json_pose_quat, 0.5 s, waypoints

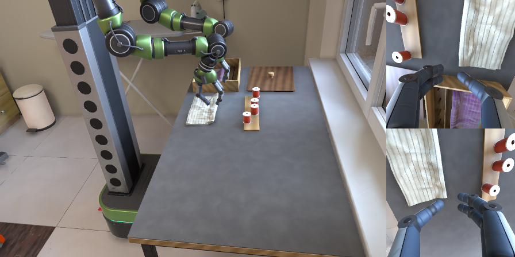R 430 -97 100, 18 0 -98, 98 -1 18, 26, tips 0 -22 145, 12 21 147, -12 21 146. L 434 113 100, 17 -1 -98, -98 1 -17, 26, tips 0 22 145, 12 -21 147, -12 -21 146. Base. Camera 630 -1219 729, -21 81 -55, 98 19 -11
{"right": {"position": [0.430, -0.097, 0.100], "rotation": [0.064, 0.707, 0.701, 0.062], "gripper": 0.026, "thumb": [0.000, -0.022, 0.145], "index": [0.012, 0.021, 0.147], "middle": [-0.012, 0.021, 0.146]}, "left": {"position": [0.434, 0.113, 0.100], "rotation": [0.059, -0.701, 0.708, -0.065], "gripper": 0.026, "thumb": [0.000, 0.022, 0.145], "index": [0.012, -0.021, 0.147], "middle": [-0.012, -0.021, 0.146]}, "base": [0.000, 0.000, 0.000]}

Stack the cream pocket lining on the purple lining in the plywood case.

{"right": {"position": [0.426, -0.108, 0.016], "rotation": [0.001, 0.696, 0.718, 0.001], "middle": [-0.012, 0.020, 0.147]}, "left": {"position": [0.419, 0.106, 0.015], "rotation": [0.001, -0.718, 0.697, 0.000], "index": [0.012, -0.022, 0.147], "middle": [-0.012, -0.022, 0.147]}}
